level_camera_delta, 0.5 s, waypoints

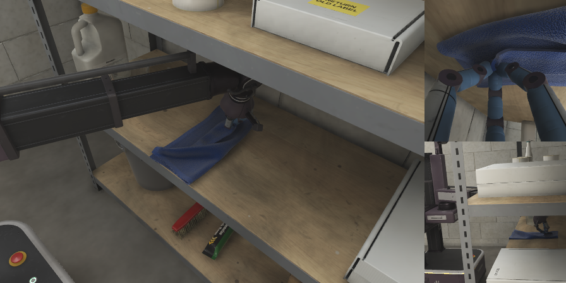R 63 606 761, -7 91 41, -100 -4 -8, 1, tips 0 -11 148, 7 5 148, -4 2 147. Camera 1176, 1 67 74, 100 -1 0

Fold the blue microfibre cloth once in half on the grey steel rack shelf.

R499490498511506498499t500512494i485490491m512493493
